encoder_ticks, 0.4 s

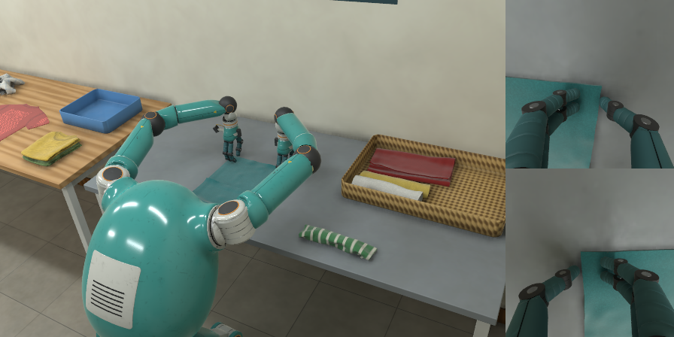R joints 122 47 -81 67 99 -89 -134, 635 -121 19, 0 1 -100, -100 0 0, 29, tips 0 -23 145, 12 23 146, -12 23 146. L joints 124 47 -84 65 -79 88 45, 642 125 19, 0 -1 -100, 100 1 0, 27, tips 0 22 146, 12 -22 147, -12 -22 147. Torso joints 330. Base. Camera -798 -915 1153, 69 46 -56, 50 -86 -10
3437,2587,1128,2807,3169,1033,523,29,0,-23,145,12,23,146,-12,23,146,3456,2583,1090,2784,1145,3047,2558,27,0,22,146,12,-22,147,-12,-22,147,330,0,0,2048

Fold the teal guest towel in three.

3435,2587,1127,2807,3167,1037,524,15,0,-19,145,12,20,146,-12,20,146,3453,2583,1089,2785,1142,3042,2559,0,0,-1,136,12,-4,140,-12,-4,140,330,0,0,2048
